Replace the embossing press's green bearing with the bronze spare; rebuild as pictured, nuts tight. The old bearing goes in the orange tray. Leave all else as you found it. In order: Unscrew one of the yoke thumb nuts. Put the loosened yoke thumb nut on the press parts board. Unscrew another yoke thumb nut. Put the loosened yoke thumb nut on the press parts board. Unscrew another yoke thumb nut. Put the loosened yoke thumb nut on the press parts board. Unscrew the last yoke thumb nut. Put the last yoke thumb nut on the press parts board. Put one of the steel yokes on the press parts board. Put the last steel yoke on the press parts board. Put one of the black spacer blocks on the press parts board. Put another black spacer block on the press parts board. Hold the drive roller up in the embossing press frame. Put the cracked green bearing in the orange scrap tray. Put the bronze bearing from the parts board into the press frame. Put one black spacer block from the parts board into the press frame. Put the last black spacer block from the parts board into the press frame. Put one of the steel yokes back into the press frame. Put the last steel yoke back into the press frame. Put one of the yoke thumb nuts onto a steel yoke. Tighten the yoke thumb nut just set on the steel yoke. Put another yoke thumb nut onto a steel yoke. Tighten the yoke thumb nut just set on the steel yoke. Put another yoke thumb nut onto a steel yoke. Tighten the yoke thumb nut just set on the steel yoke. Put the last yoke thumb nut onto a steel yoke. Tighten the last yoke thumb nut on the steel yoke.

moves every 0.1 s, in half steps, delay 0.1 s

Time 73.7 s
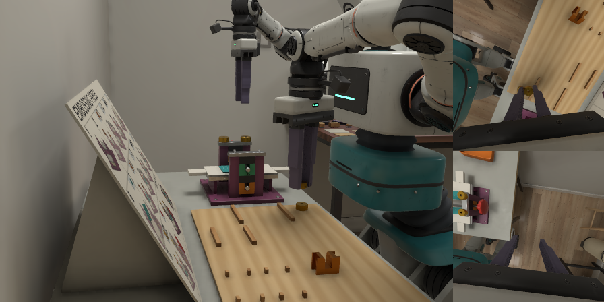C512 R512534584500600500480500598060e551492643 L539563467500600500422500438024e565486397

L514516490500534500500
hold
L500500500
hold
L500502500
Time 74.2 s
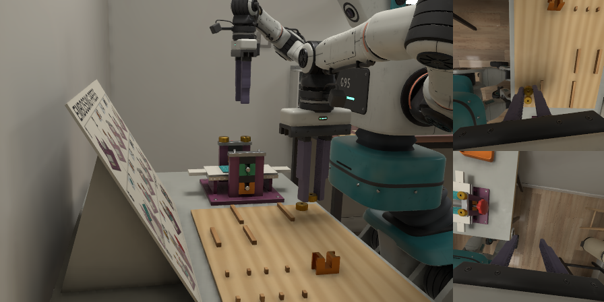C512 R512534584500600500480500598060e551492643 L543568464500600500407500464024e568490394

L500514500
L500528500
L500532500
L502528501
L500520500
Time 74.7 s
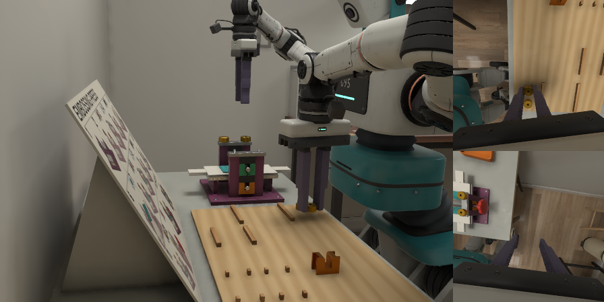C512 R512534584500600500480500598060e551492643 L543573464500600500407500463024e566492394

L500514500500500500514
L500508500
hold
hold
hold
